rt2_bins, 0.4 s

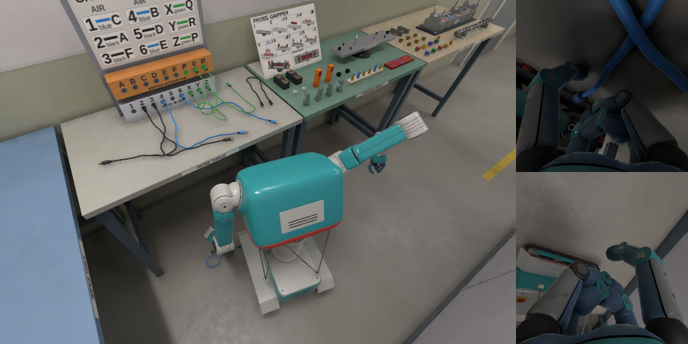R 164 -595 507, -28 -1 -96, -94 18 28, 0, tips 0 18 95, 15 0 123, 0 -16 66, -15 0 123. L 198 271 14, -18 -50 -85, 29 80 -53, 0, tips 0 -18 95, 28 0 125, 0 16 67, -29 0 124. Base. Camera -453 334 1597, 59 -21 -78, -32 -95 1

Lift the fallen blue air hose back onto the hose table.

0 128 128 128 128 128 128 255 128 128 128 128 128 128 128 128 128 128 128 128 131 134 142 130 127 132 255 128 128 128 124 128 126 128 128 128 138 128 124 128 128 128
